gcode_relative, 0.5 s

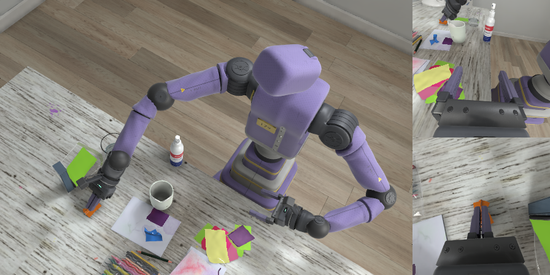R 558 -357 26, 72 -10 -68, -13 -99 0, 2. L 296 74 112, 3 -97 -26, -100 -3 0, 68. Camera 830 104 1214, -49 -22 -85, -53 84 9

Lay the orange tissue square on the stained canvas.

T1 G91 G1 X-16.1 Y39.0 Z33.9 A0.2 B2.0 C17.6 S0.0
T2 G91 G1 X-1.0 Y-0.2 Z0.4
